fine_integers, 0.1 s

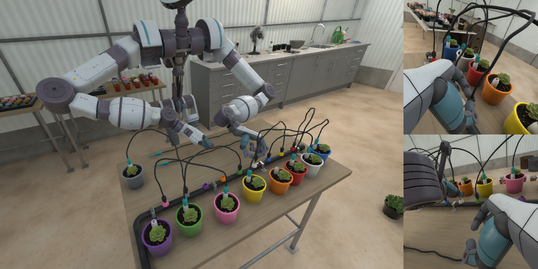R 467 -45 82, -1 71 -71, 100 1 0, 10, tips 24 36 133, 26 80 135, 9 54 93. L 677 83 79, 67 -24 -71, -34 -94 0, 0, tips 26 -44 133, 29 -72 135, 9 -56 77. Base. Camera 1145 -427 637, -75 37 -54, 46 89 -3
46726,-4527,8186,-17508,-17676,-7185,1034,2423,3621,13319,2599,7968,13511,867,5423,9308,67729,8258,7853,27407,-4878,11388,0,2564,-4394,13344,2857,-7219,13544,897,-5648,7673,0,0,0

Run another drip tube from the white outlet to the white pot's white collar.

46733,-4528,8201,-17520,-17663,-7169,1009,2413,3617,13319,2586,7971,13514,817,5426,9294,67725,8254,7880,27406,-4885,11381,0,2684,-5583,12769,2981,-6025,12842,897,-5645,7863,5,6,1
